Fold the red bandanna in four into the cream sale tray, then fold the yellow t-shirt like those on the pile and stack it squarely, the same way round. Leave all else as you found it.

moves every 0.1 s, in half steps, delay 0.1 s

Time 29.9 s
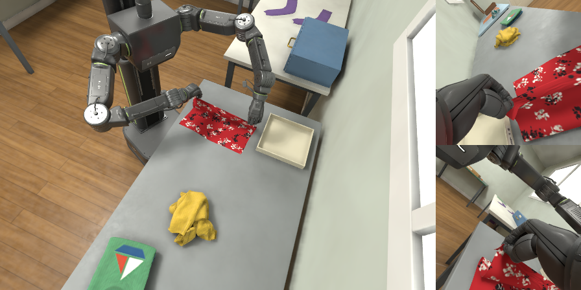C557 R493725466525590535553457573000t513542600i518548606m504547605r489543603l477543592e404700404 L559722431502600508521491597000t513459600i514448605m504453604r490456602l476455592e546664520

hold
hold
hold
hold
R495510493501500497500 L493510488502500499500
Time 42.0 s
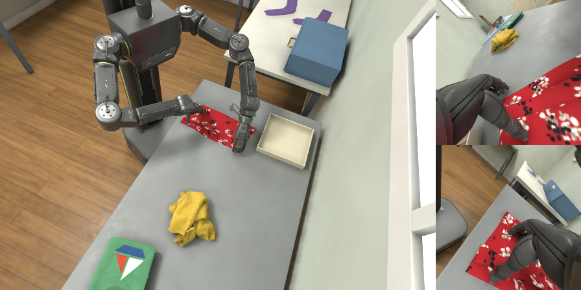C557 R493746449498600496554504584081t512493604i518585605m503590605r490585602l477583588e414697404 L546746413498600493522507597081t513509604i518415605m503415605r489414603l477416588e542683509

R495500493502500499500t500496499i500503499m500504500r500504500l500504498 L496500495504500498500t500502499i500497499m500496500r500496500l500497498
R496500495502500499500m500502500 L496498495t500502499l500497498
R497500497 Lt500502499
Rm500499500 Lt500501500i500497499
Rm500497500l500501500 L498498501
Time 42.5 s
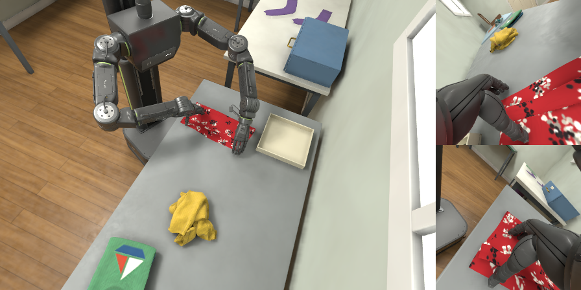C557 R492746448498600498554503584081t512489603i518586605m503593605r490590602l477587586e412697404 L546746412499600495523505597081t513511603i518414605m503411605r489410603l477415587e541683507

Lt500499501
hold
hold
R499484503t500502501i500501500m500496501r500498500l499500500 L500484504t500498501i500502501m500502500r500502500l499499500
R500470504t500506502i500498501m500497501r500493500l500497502 L502470505t500495501m500503500r500503500l499501501
R501464508t500502500i500499500m500497500r500498500l500498501 L505464507t500493502m500501500r500505500
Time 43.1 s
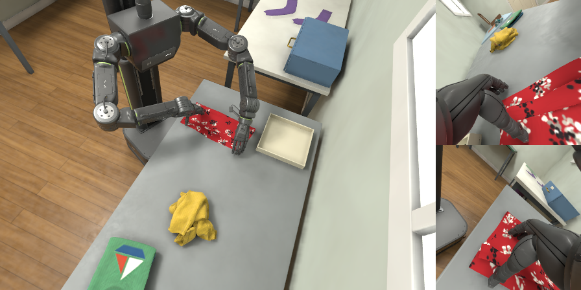C557 R492746448498600498554503584081t512489603i518586605m503590605r490589602l477586587e412697404 L546745412499600495523505597081t513510603i518411604m503411605r489410603l477414587e540683507

R500468511t500505501i500497500m500495500r500495500l500497501 L507466510500502500500t500485503i500505501m500502500r500505500l500502501
R502476514502498499500t500504500i500497500 L508474514t500497500i500505500m500505500r500503500l500503501
R503482516502496499500t500506500i500496500m500495500r500495500l500499500 L513482519502504499500t500499499i500504500r500504500l500503502
R504484520504496498500t500505500i500496500m500495500r500495500l500498501e513492501 L515486524t500502498i500504499m500505500r500504500l500501501
R506486524t500505500i500496500m500495500r500495500l500495502 L519488529502504499500t500498499i500505500m500505500l500502501e510492517
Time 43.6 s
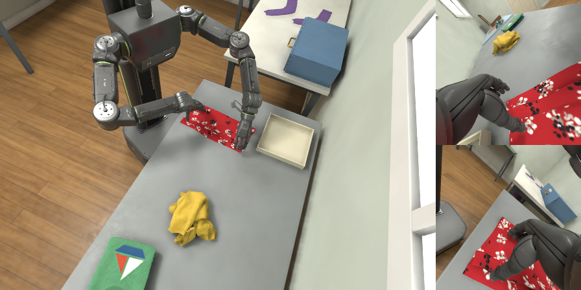C557 R492740450499600498554502584073t513497605i518582606m504583605r490582602l477582588e413695404 L548740414499600495524505597071t513501605i518418605m503417605r490417603l476418589e542680509

R507488525502496499500t500504500i500497500m500495500r500495500 L522488534t500496500i500505500m500505500r500504500
R506490528502496499500t500505500i500497500m500495500r500495500l500494502 L523488538502504499500t500494500i500506500m500505500r500504500l501505502
R507492530t500505500i500496500m500495500r500495500 L525490541502504499500t500494500i500505500m500505500r500504500l500505502
R507492532501496497500t500505500m500495500r500495500l500495501 L525492541502504499500t500495500i500505500m500505500r500504500l500505501
R507494532503496497500t500505500i500496500m500495500r500495500l500496501 L525494541502504499500t500495500i500504500m500505500r500504500l500505500
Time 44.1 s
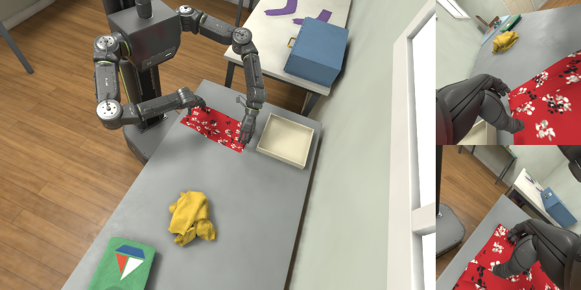C557 R494737455499600500551500586059t513504604i518576606m504576605r490575602l477575591e417693404 L553737420499600496526504596058t513496604i518426605m503424605r490423602l477424591e545678514

R507494532t500505500i500497500m500495500r500495500l500495501 L525494541t500495500i500505500m500505500r500506500l500504500
R509496531t500505500i500496500m500495500r500495500l500496500 L524496540503504501500i500505500m500505500l500504500
R508498529502496499500t500504500i500496500m500495500r500495500l500495500 L524498540502504499500t500496500i500505500m500505500r500505500l500504500
R508500529502496499500t500504500i500496500m500495500 L524500535502504499500t500496500i500504500m500505500r500505500
R509504526502496499500t500504500i500496500m500495500r500496500l500497500 L521504532500504500500t500496500i500502500m500501500r500506500l500503500
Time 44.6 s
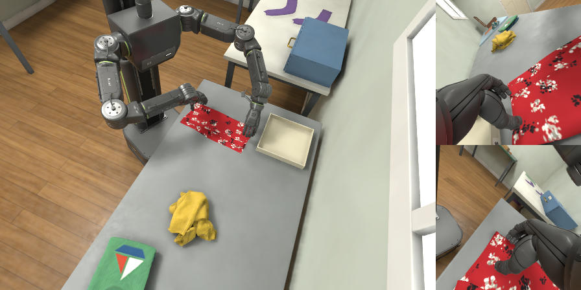C557 R496737461501600501550499587046t513511604i517570606m504568605r490567602l477568592e421694405 L558737428499600497529503596044t513489604i518433605m503431605r490430602l477431592e548678521

R509510526502496499500t500504500i500495500 L519510529500504500500t501485498i500508499m500504499e506506513
R509518526500496500500t500504500i500495500m500497500r500497500l500497500 L519518529500504500500t500497500i500503500m500504500r500504500l500503500
R509524526500496500500i500498500m500499500l500498500 L520524526500504500500t500495500i500503500m500503500
R509526525500496500500t501511498i500494499m500496499 L519526524500504500500t500490498i500507499m500505500
R505520517t500501500i500498500m500499500 L513518519t500502500i500499500m500501500
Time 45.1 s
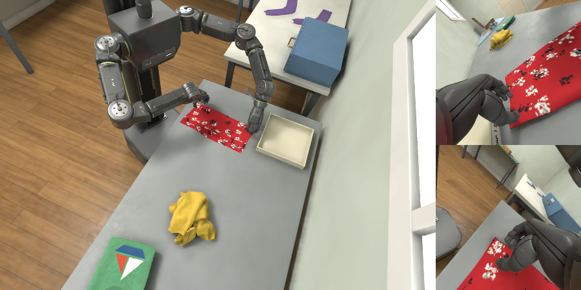C557 R498739466501600502547498588034t513516604i517564606m504563605r490563602l477564592e425696407 L563739434499600497532503595030t513481604i518439605m503437605r490437603l477436592e550680525

Rt500504500i500496500m500498500 L505510511
Rt499495501i500501500m500501500
hold
R498500501
hold
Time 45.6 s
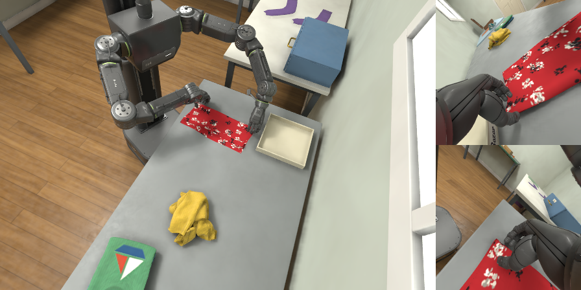C557 R499742468501600502546498589030t513518605i517561605m504561605r490562602l477564592e427698408 L565742436499600497533503594031t513482604i518438605m503438605r490437603l477436592e550681526

R498504501 L498502501
R498512501 L498510501
R498518501 L496518502
R498522501 L496522502
R498520501 L498520501
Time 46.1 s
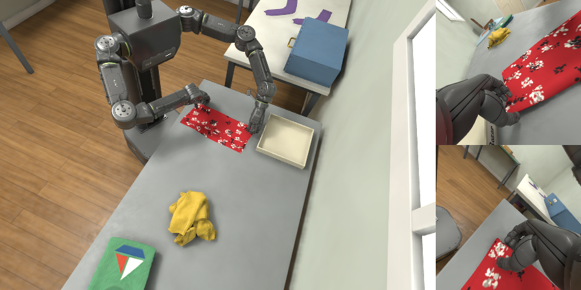C557 R499744468501600502546498589032t512517605i517562605m504562605r490562602l477564592e427699408 L565744436499600497533503594032t513482604i518438605m503438605r490437603l477436592e550682526

R498516501 L498516501
R498510501 L498510501
hold
hold
Rt501500500 Lt500501501m500500501
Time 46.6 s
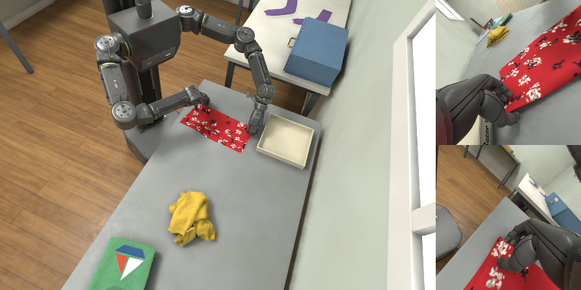C557 R499746468501600502546498589032t512517604i517562605m504562605r490562602l477564592e427700409 L565746436499600497533503594032t513482604i518438605m503438605r490437603l477436592e550684526

Rt501502500r500496500l500496500 Lt500500501r500504500l500504500
Rt501510498i500496499m500498500r500495500l500495500 Lt500493499i500503500m500501500r500506500l500505500
Rt502518496i500491498m500496499 L498506501t501483496i500509499m500504499l500505500
Rt503524493i500488498m500494499 Lt502477493i500512497m500506498r500504500l500503500
R498504501t503526490i500486497m500492498r500498500l500498500 Lt502480493i500511497m500507498r500503500l500503500
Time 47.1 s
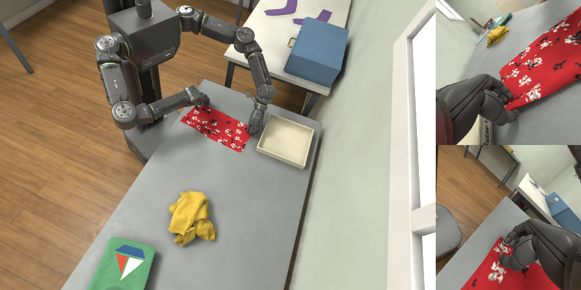C557 R499747468501600502546498589018t513527602i517557604m504559604r490558602l476559592e427700409 L565746436499600497533503594019t513473603i518443605m503441604r490443603l477441592e550684525

Rt502516494r500496500l500496500 Lt502485494i499511497m500506499r500504500l500504500
Rt500503500i500495499m500496500r500495500l500495500 Lt500496500i500504500l500504500
Rt500498502i500497500r500495500l501495500 Lt500501502m500502501r500503500l500504500
Rt499495503i500498500m500499501r500496500l501496500 Lt500502502i500502500r500503500l500503500
Rt499495503r500497500l500497500 Lt499503502i500502500m500502501r500504500l500503500
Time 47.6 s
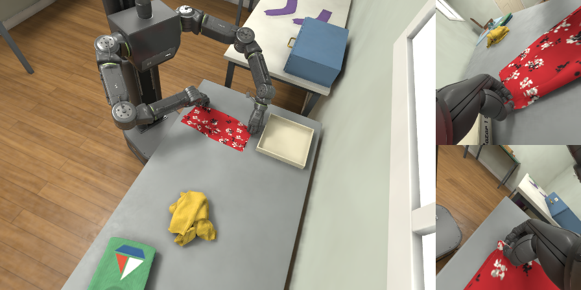C557 R499747468501600502546498589000t514540599i518551604m504553604r490552602l477554592e427700409 L565747436499600497533503594001t514461600i518450604m503447604r490447603l477446592e550684525

Rt499495502i500499500r500497500l500498500 Ll500503500
Rt500498501i500499500m500499500l500498500 Lt500500501i500502500
Rt501505499i500496500m500498500 Lt501494498i500505499m500503500r500502500l500502500
Rt501509497i500494499m500497500 Lt501490496i500507498m500504499
Rt502518491i499489496m500494498r500499500l500499500 Lt502485493i499510497m500505499r500502500l500502500
Rt503522488i499486494m500492497r500498500l500498500 Lt502482490i499512495m501506498
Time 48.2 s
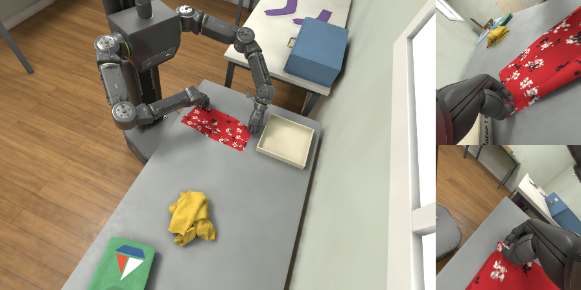C557 R499747468501600502546498589001t513537602i518549604m504551604r490549602l477550592e427700409 L565746436499600497533503594000t514463601i518451604m503450604r490452603l477450592e550684525

Lt503477487i499515494m501507498r500502500l500502500
Rt504523487i499485494r500498500l500498500 Lt504477486m501508497
Rt504524486i499483493m500492497 Lt504476485i500516493
Rr500498500l500498500 Lt504475485i500517493m500508497r500502499l500502500
Rt505525485m501491497
Ri503482493r500498500 Lm500509496
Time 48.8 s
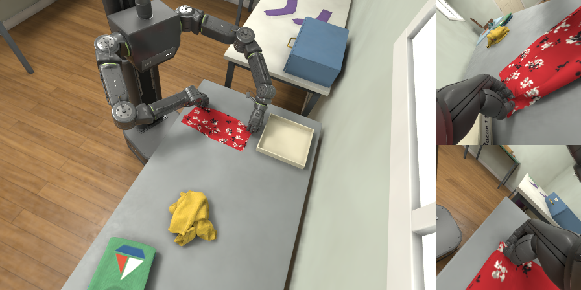C557 R499747468501600502546498589000t511538601i513549604m503549604r490546602l477547592e427700409 L565746436499600497533503594000t514460600i522453604m504452604r490454602l477453592e550684525

Ri503482492 Lr500502500l500501500
R497500499i502481492m500491496l500499500 L498500501
R493486490t504526484r500498499 L494486492
R490468478m500490496e486476489 L488468479
R485452467497502499500 L482452469498498501500i493512494m500510496
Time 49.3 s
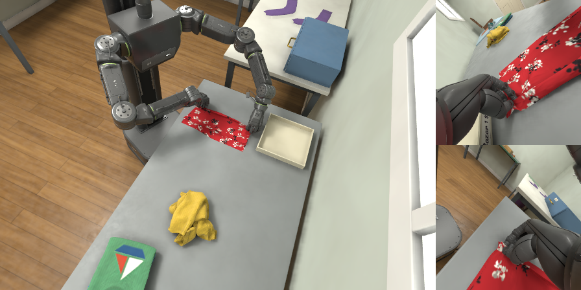C557 R499746468501600502546498589000t513538602i516549605m504549605r490545603l477546592e426700409 L565746436499600497533503594000t514459600i524456604m504452604r490456602l476455592e549684525

R480446461 L477444462496496502500l501501500
R477444458498504501500l500499500 L476442460494494501500
R479444457498504501500i502481492 L475444459494494501500t504479487
R480446461499506503500 L479444461494494501500
R483446466m500490495r500499500e483480492 L481444467495494502500e491472480
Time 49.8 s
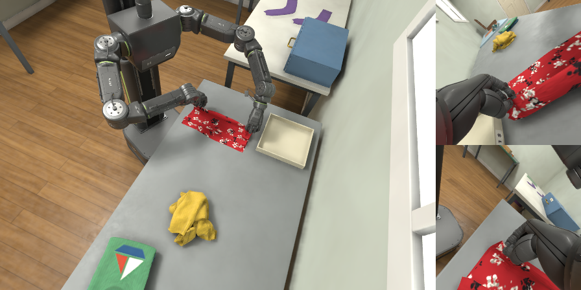C557 R496736460501600501547499588000t512538602i515549605m504548605r490544602l477545592e420694405 L561736428499600495530505595000t513457600i524456603m504451605r490457602l477455592e548679521

R488442477498504501500t504527484i497481491e485470491 L487440480495492502500i493512494m500512495r500501500l500501500
R493440488498504501500m500489495r500498500e492466492 L491440489
R496438495498504501500t505524485i496484492l500499500 L494438496496494502500
R497438499500504500500 L497436499498494501500t505480487i493512495r500501500
R498436501500504500500 L498434501498494501500
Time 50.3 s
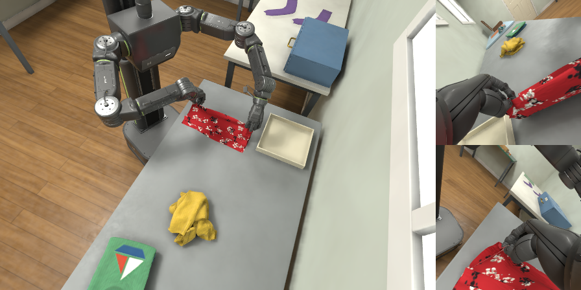C557 R494724455500600500550500586000t510541601i518546605m503550606r490543602l477544592e417687403 L558724423498600492526508596000t512456599i523458603m502450605r490458602l477456592e547673520

R498434501500504500500 L498432501500494500500
R496432502500504500500 L499432503500494500500t505479487i494512494m502513495r500501500l500501500
R498430501500504500500 L499430503
R498430501500504500500e504460500 L499428503500494500500t506479486i495514492m502513494e492462497
R499432503500504500500e503450501 L499432503i499517491m502515493l500501500
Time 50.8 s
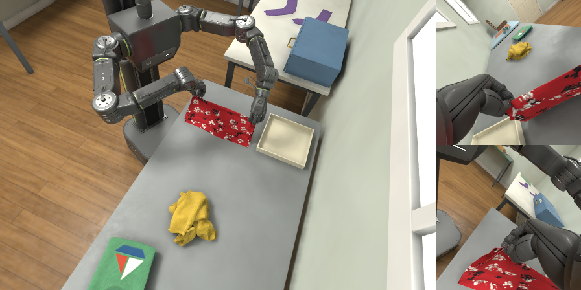C557 R494710455500600500553500585000t511541601i519546605m503549606r490543603l476544592e418681403 L558710423498600491522509597000t508455600i517456605m502450607r490459602l477457592e547666521

R497450503 L499450503r500501500
hold
L498488501
Li497515492
hold
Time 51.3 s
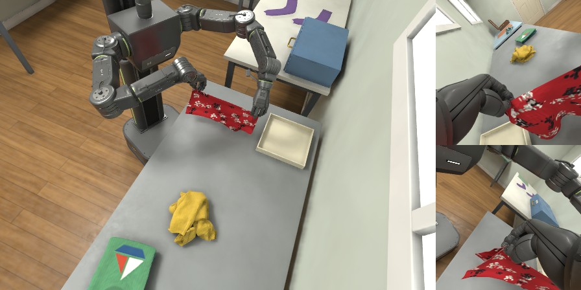C557 R494701455500600500554500584000t511541601i519546605m503549606r489544603l476544592e418674403 L558702424498600491520509598000t509455599i519457604m505449608r490460602l477458592e546661521

hold
hold
hold
hold
hold
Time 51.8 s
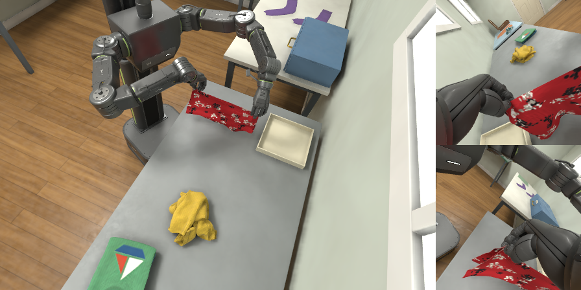C557 R494701455500600500554500584000t511541601i519546605m503549606r489544603l476544592e418674403 L558701423498600491520509598000t509455599i519457604m505449608r490460602l477458592e546661521

hold
hold
hold
hold
hold
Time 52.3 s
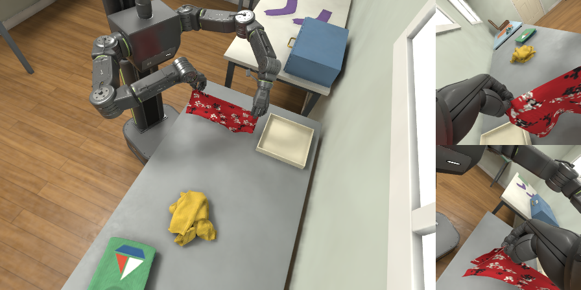C557 R494701455500600500554500584000t511541601i519546605m503549606r489544603l476544592e418674403 L558701423498600491520509598000t509455599i519457604m505449608r490460602l477458592e546661521

hold
hold
hold
hold
hold
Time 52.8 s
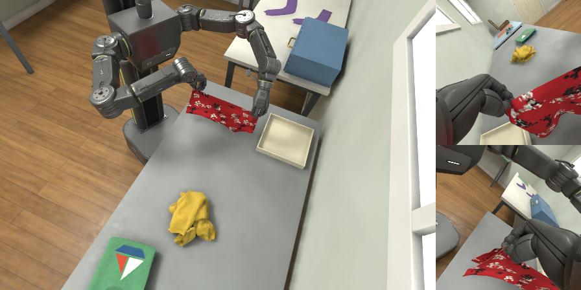C557 R494701455500600500554500584000t511541601i519546605m503549606r489544603l476544592e418674403 L558701423498600491520509598000t509455599i519457604m505449608r490460602l477458592e546661521

hold
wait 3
R501516508 L501516508
R505532517 L505532517
R509542526498500501500 L509542526
R512542532496500502500 L514542531497500499500
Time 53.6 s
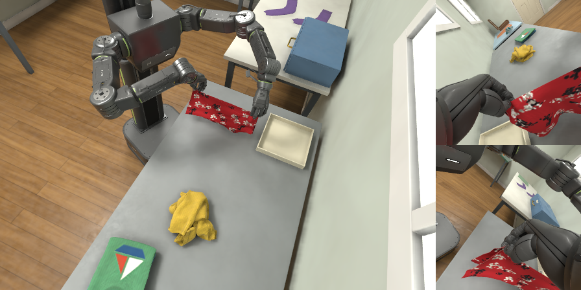C557 R494704456500600500554500584000t511541601i519546605m503549606r489544603l476544592e419675403 L558704424498600491520509598000t509455599i519457604m505449608r490460602l477458592e547662522

R514540537493500505500 L514540537496502500500
R516536541492502506500 L516536541494504501500
R518536545490500507500 L518534545492504501500
R518534545489500505500 L519534544492504501500
R518536545489500505500 L519534544492504501500e512528543
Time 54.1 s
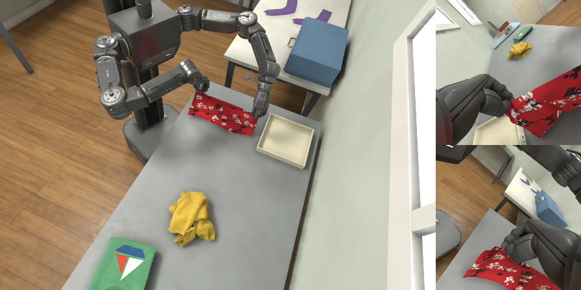C557 R498712463497600496554505584000t511541601i519546605m503549606r489544603l476544592e426677405 L562712431498599488521512597000t509455599i519457604m505449608r490460602l477458592e550667530

R517536543491500504500 L517536543492504501500e511526539
R517536543492498506500 L517536543492504501500
R516536541493498503500 L516538541493504503500
R516538541493498503500 L518536540491502504500
R516538541493498503500e544504526 L516538541490502502500
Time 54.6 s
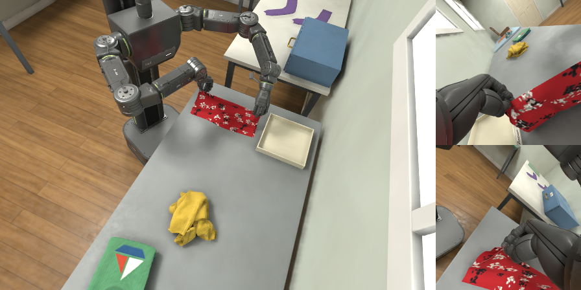C557 R502719471493599489553513584000t511541601i519546605m503549606r489544603l476544592e436677410 L566720440496598483524518595000t509455599i519457604m505449608r490460602l477458592e553673539

R516540541493496503500e545502528 L516538541490502502500
R514538542491496504500e546504530 L516538541492502501500
R515540539491498504500e544508531 L515538539492504501500
R515540539492498506500 L515538539492504501500
R515540539491498504500 L514540537490504502500
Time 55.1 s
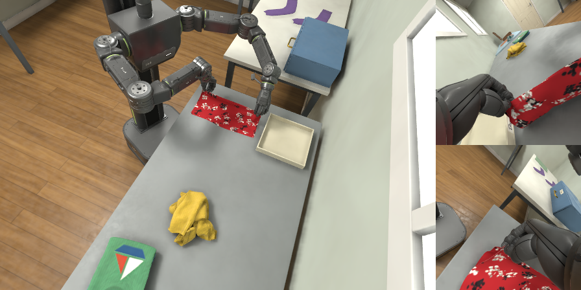C557 R505728479490598483551519584000t511541601i519546605m503549606r489544603l476544592e445678415 L570728448494597476525524594000t509455599i519457604m505449608r490460602l477458592e554680548

R515538539491498504500 L515538539490502502500
R515540539491498504500 L515540539491502504500
R515540539491498504500 L515540539493502503500e496528521
R515540539491498504500 L514540537492502501500e496528517
R515540539491496504500e537526545 L516538537490502502500e495528518
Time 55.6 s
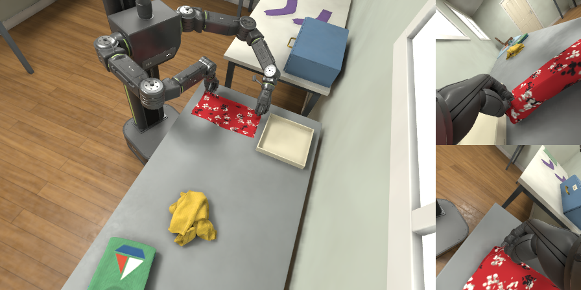C557 R509736487486596477549527583000t511541601i519546605m503549606r489544603l476544592e454681423 L573736456491595470526531591000t509455599i519457604m505449608r490460602l477458592e553687554

R512540538489496505500e536538547 L514538537490502502500
R512538536491498504500e530540544 L514538536490502502500
R509528526493498503500e524524535 L509528526
Re513512520
hold
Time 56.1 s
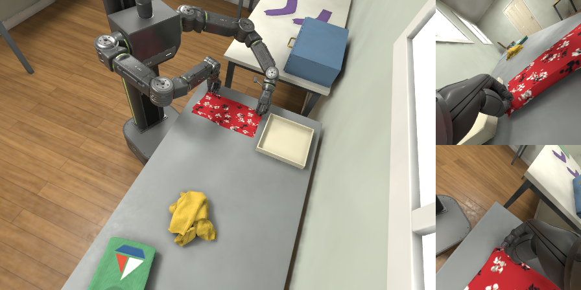C557 R512744494483594471546534582000t511542601i519546605m503549606r490544603l476544592e461686432 L577744463489593464527537589000t509455599i519457604m505449608r490460602l477458592e552692558

R496500502t506524485
hold
hold
R498496501t506521487i498484492r500499500l500501500 Lt507482489i498513493m499515492r500499500l500499500e498512496
R498494501502500499500t504509496i498492497m500493497r500502500l500503500 L498496501502502499500t506494497i498506497m498510495r500496500l500496500
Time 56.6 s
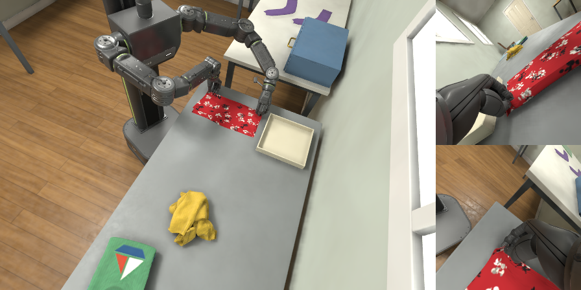C557 R513745495483594470545534582000t511542601i519546605m503550606r490543603l476544592e462687433 L577745463489593464527538589000t509455599i519457604m505449608r490460602l477458592e552693559

R498492501507500495500t502489503i499505500m500503499r500507500l500510500 L500494500508500499500t504514504i499493501m498500497r500491500l499490500
R496492500514500492500t503488503i500503500m500500499l500506500 L500492500515500495500t505515505i501495501m499503497r500493500l501495500
R496492500519500489500t504480504i500509500m501506499r500511499l500510500 L497490499523500492500t507523506i501488501m500497497r500490500l501493500
R497492499521502488500t502483502i500510500m500507500r500510499l500507500 L498490501525500491500t507524503i500485500m500493499r500492500l500492500
R498492501521500488500t500490501i500508500l500507500 L498488501527500492500t502512501i500490500r500492500l500492500
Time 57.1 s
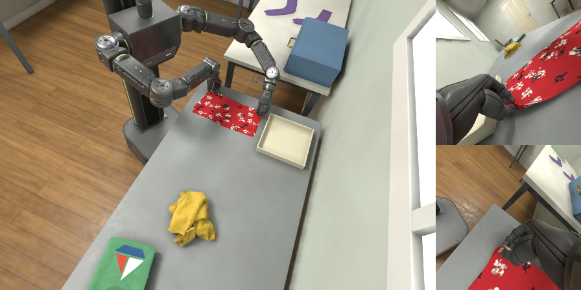C557 R513744495487596476546528584008t513530604i517550605m503551605r489551603l476552592e460688430 L577744463491595470528531591006t512469604i518451605m503450605r490451602l477451592e552692558

R499490503521500488500r500503500l501505500 L499488503525500493500t499504500i500496500m500496501r500494500l500493500
R499488503521500488500i500501500 L499486503525500493500t498498500l500496500
R497484503521500488500t500502500i500498500m500498500r500498500l500499500 L499482503526500491500t499496500m500502500r500500501l500499500
R498476501521500488500t500506499i500499500m500499500r500495500l500495500 L498474501526500491500t500495500m500501500r500501500
R497472497521500488500t501511498i500497500m500498500 L497470497525500491500t500490498i500503499m500501499
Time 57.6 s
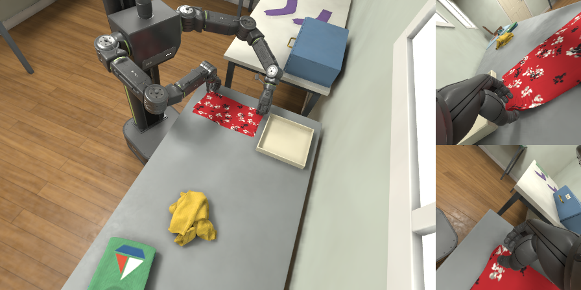C557 R513742496495599490548511587024t513521605i517558605m503557605r489558602l477559592e455692425 L578742464496599488529512595025t513479605i518442605m503443605r490442602l477441592e553686554

R497476497t500501500i500501500m501500500r500499500l501500500 L495476498517500495500t500499500i500501500m500499500
R497486497t500504499i500498500m500498500r500502500l500502500 L495484498t500495499i500502500m500502500
Rt499495501i500499500m500500501r500502500 Lt500504501i500499501m500501501
R496498502502500499500m499500500 L498496501t500499500m500501500
Rm500501500 Lt500504500i500501500
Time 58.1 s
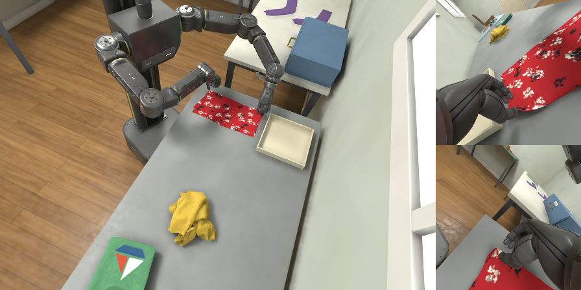C557 R513738496500600500549500587016t513527604i517556605m503555605r489556602l477557592e451694422 L578738464500600500529500596017t513473604i518444605m503444605r490444602l477442592e554681551

hold
hold
hold
L496498500
R496498500
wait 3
